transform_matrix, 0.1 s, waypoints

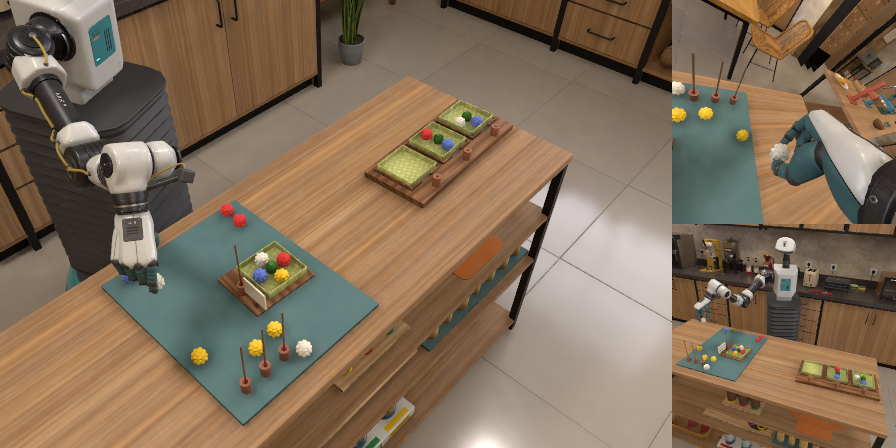R 593 -564 192, 0 0 -100, 51 -86 0, 14, tips 15 27 124, 15 67 125, 7 44 65, -10 41 58, -22 41 52. Base. Camera 1188 -1144 1095, -26 66 -71, 93 37 0
matrix: 0.859 0.511 0.004 0.593 0.511 -0.859 -0.001 -0.564 0.003 0.003 -1.000 0.192; gripper: 0.014; thumb: 0.015 0.027 0.124; index: 0.015 0.067 0.125; middle: 0.007 0.044 0.065; ring: -0.010 0.041 0.058; little: -0.022 0.041 0.052
base: 0.000 0.000 0.000

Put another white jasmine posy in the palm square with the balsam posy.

matrix: 0.860 0.511 0.002 0.593 0.511 -0.860 -0.001 -0.564 0.001 0.002 -1.000 0.222; gripper: 0.000; thumb: 0.016 0.034 0.123; index: 0.016 0.062 0.123; ring: -0.011 0.043 0.057; little: -0.021 0.040 0.052
base: 0.000 0.000 -0.001
